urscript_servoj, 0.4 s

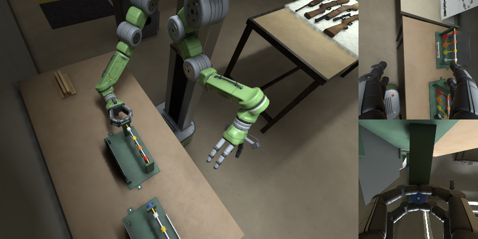R joints -19 -2 37 22 127 -84 163, 433 169 128, 8 100 0, -99 8 -9, 0, tips 19 -6 128, 18 8 129, -18 5 130, -18 -5 129. L joints 85 -37 77 76 64 -118 138, 217 589 261, 43 27 -86, 90 -13 41, 126, tips 18 74 147, 18 -74 147, -18 -74 147, -18 74 147. Torso joints 847. Base. Camera 574 616 948, -39 -33 -86, -78 61 12
servoj([-0.3327, -0.0416, 0.6447, 0.3836, 2.2246, -1.4598, 2.8479]) # right
rq_move(255) # right
set_thumb([0.019, -0.006, 0.128]) # right
set_index([0.018, 0.008, 0.129]) # right
set_middle([-0.018, 0.005, 0.130]) # right
set_ring([-0.018, -0.005, 0.129]) # right
servoj([1.4835, -0.6535, 1.3519, 1.3303, 1.1173, -2.0604, 2.4033]) # left
rq_move(0) # left
set_thumb([0.018, 0.074, 0.147]) # left
set_index([0.018, -0.074, 0.147]) # left
set_middle([-0.018, -0.074, 0.147]) # left
set_ring([-0.018, 0.074, 0.147]) # left
set_torso([0.847])
set_base([0.000, 0.000, 0.0000])

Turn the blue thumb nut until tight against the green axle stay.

servoj([-0.3303, -0.0409, 0.6435, 0.3821, 2.2226, -1.4603, 2.8497]) # right
rq_move(212) # right
set_thumb([0.019, -0.018, 0.131]) # right
set_index([0.018, 0.019, 0.131]) # right
set_middle([-0.018, 0.019, 0.131]) # right
set_ring([-0.018, -0.018, 0.131]) # right
servoj([1.4842, -0.6537, 1.3525, 1.3303, 1.1182, -2.0612, 2.4034]) # left
set_base([0.000, 0.000, 0.0001])
